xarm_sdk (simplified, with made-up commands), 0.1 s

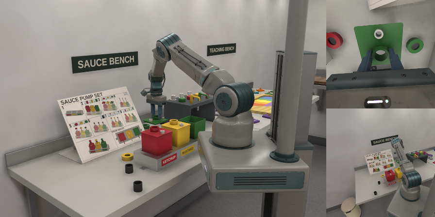R 345 -567 98, 0 -1 -100, 73 -68 1, 37. Base. Camera 314 1077 564, 0 -97 -25, -100 1 -1
arm.set_servo_cartesian([345.4, -567.2, 97.7, 179.5, 0.1, 47.2])
arm.set_gripper_position(289)
base.move(0.0, 0.0, 0.0)

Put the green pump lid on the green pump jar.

arm.set_servo_cartesian([327.3, -550.8, 123.6, 180.2, 0.1, 56.7])
arm.set_gripper_position(243)
base.move(-0.1, 0.0, 0.0)
